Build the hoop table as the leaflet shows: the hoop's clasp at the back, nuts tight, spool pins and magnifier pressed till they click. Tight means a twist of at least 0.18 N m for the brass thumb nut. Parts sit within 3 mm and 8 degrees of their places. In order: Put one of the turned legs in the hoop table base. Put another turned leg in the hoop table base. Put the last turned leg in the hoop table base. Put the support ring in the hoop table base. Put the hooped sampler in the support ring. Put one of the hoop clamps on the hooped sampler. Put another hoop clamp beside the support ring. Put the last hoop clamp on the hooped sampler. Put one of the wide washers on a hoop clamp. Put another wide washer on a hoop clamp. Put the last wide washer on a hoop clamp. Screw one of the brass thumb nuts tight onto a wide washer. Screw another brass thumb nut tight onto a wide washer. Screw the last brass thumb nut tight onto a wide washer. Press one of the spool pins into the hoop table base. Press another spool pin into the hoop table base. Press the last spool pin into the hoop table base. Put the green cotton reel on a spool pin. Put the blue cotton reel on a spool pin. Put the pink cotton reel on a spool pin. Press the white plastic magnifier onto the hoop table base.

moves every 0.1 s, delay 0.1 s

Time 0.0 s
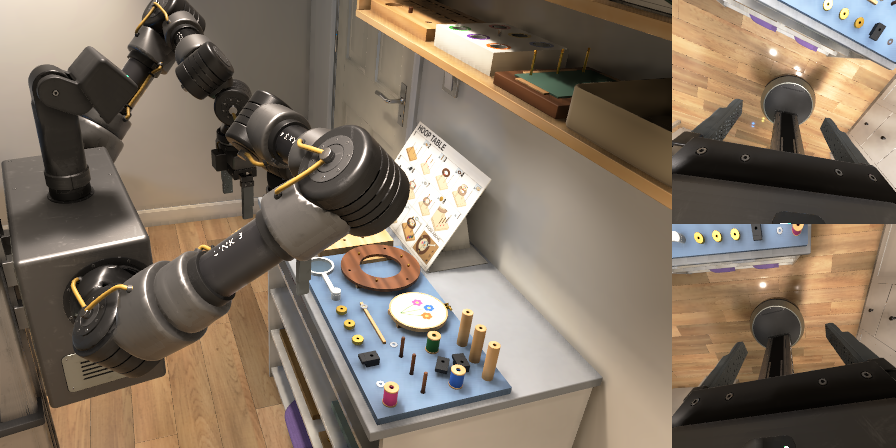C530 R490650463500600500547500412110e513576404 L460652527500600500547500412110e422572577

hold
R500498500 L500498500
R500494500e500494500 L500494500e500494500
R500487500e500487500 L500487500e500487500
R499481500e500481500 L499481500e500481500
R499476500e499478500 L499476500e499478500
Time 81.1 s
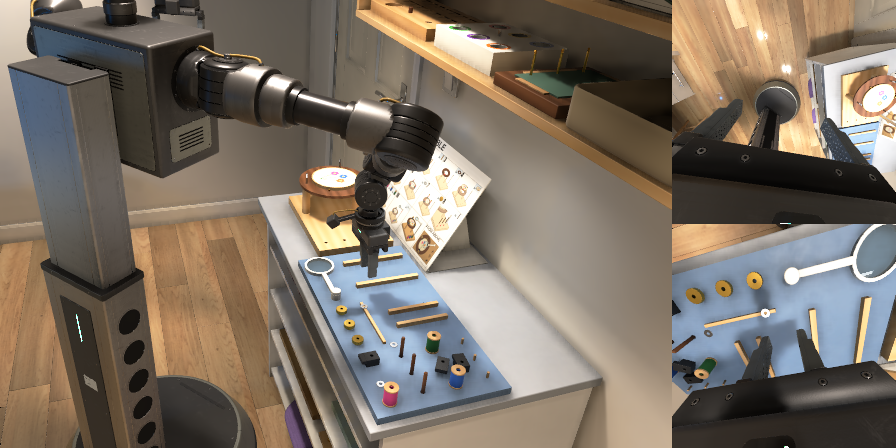C530 R533706546505600502466500594036e541599499 L400610677500600500599500487110e337528677

R500508444499501502500
R500508444
R499509445500500501500
R499509445499500501500
R499508447499500502500e474492474
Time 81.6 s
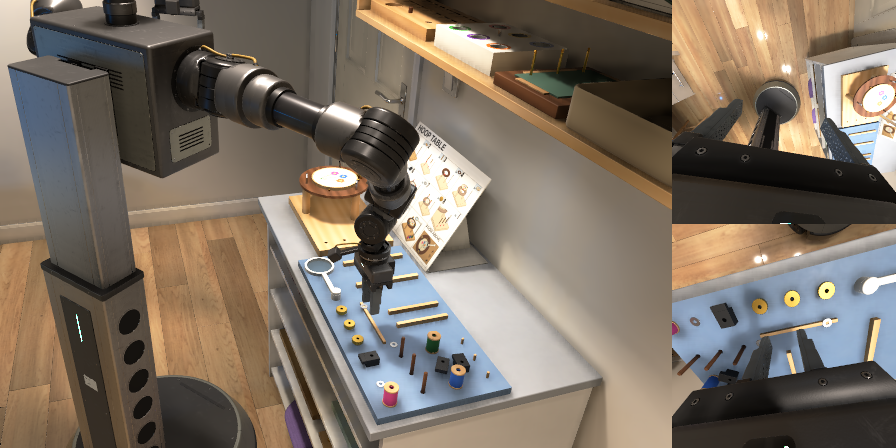C530 R533710517502600501467500594036e526595477 L400610677500600500599500487110e337528677

R499507453
R500506461
R500504469
R500503479500500501500
R499502490
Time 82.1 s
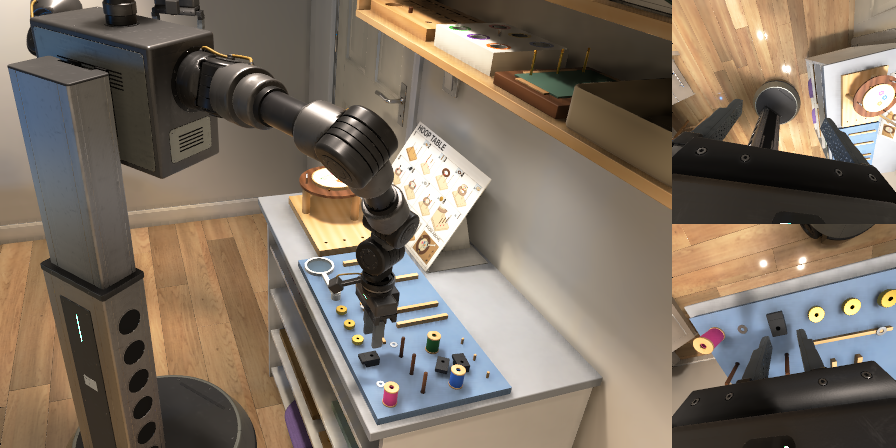C530 R533713496500600500467500594036e516592467 L400610677500600500599500487110e337528677

hold
R500500500
hold
hold
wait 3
R500509500
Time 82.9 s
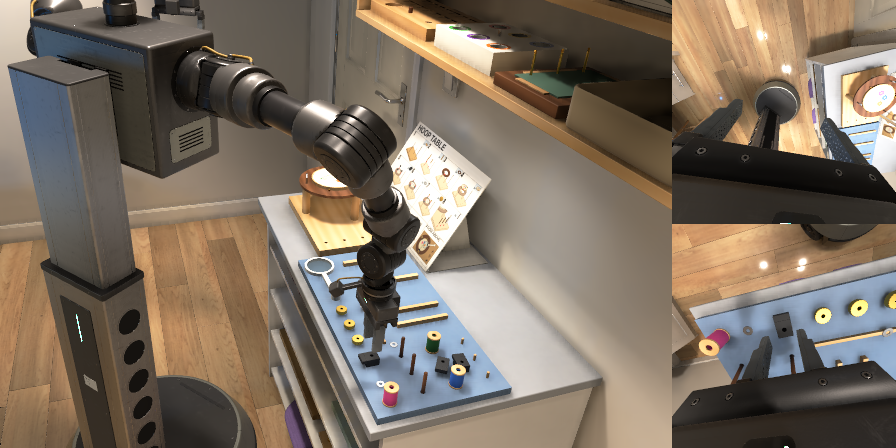C530 R533714495500600500467500594036e516591466 L400610677500600500599500487110e337528677

R500518500500501499500
R500522500e520507518
R500521501e525505523
R499518500e521505522
R499513500
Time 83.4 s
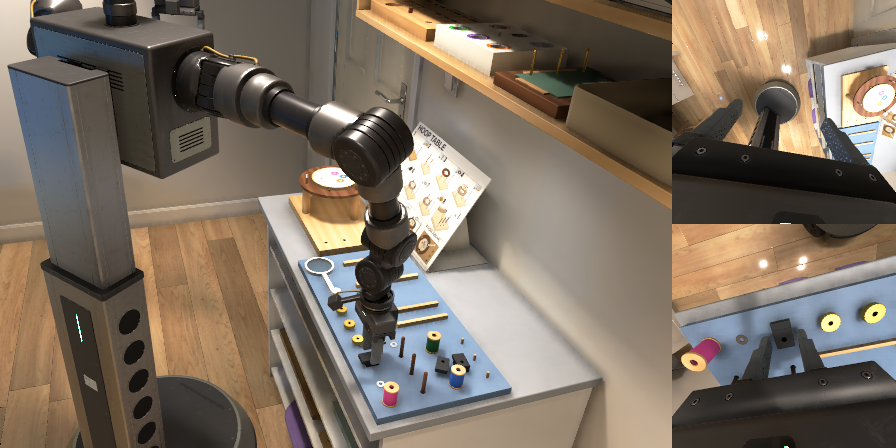C530 R533723495500600500468500595036e523594473 L400610677500600500599500487110e337528677

R500507500
R500502500
hold
hold
hold
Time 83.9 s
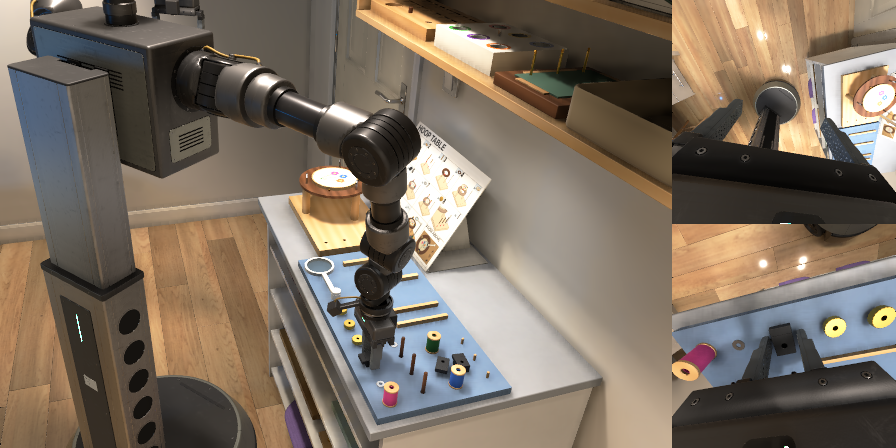C530 R533726495500600500468500595036e527596477 L400610677500600500599500487110e337528677

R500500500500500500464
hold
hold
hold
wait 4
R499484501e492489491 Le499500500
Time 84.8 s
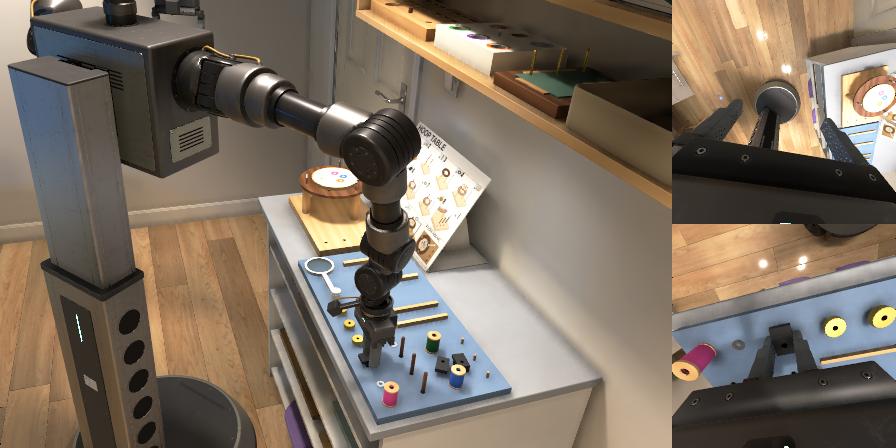C530 R533726495500600500468500595025e527596477 L400610677500600500599500487110e337528677

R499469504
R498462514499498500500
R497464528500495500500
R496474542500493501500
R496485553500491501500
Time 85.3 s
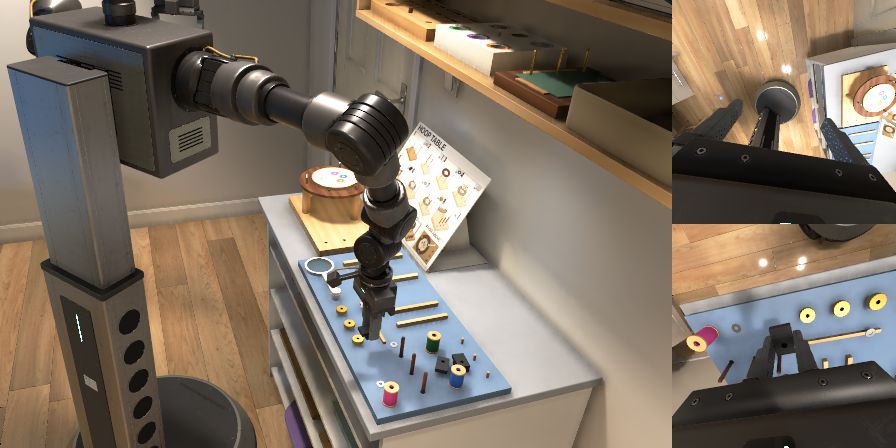C530 R532710502501600500464500593026e521588471 L399610677500600500599500487110e337528677

R496491558500490500500
R496492557500491500500
R495491557500491500500
R494491557500491500500
R494491557500491500500
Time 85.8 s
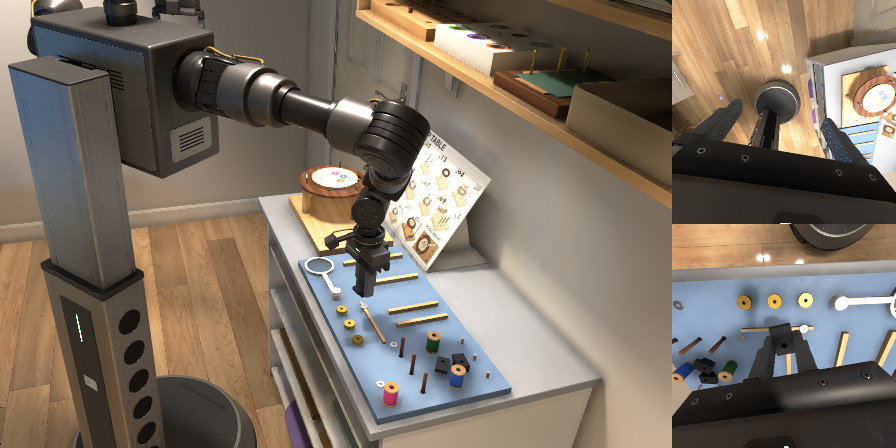C530 R529705532501600500449500586025e532594483 L400610677500600500599500487110e337528677

R495492557499491501500
R496492557499490500500
R495492557500490500500e523511556
R495491557500491500500e520507559
R495490556500491500500e516503560
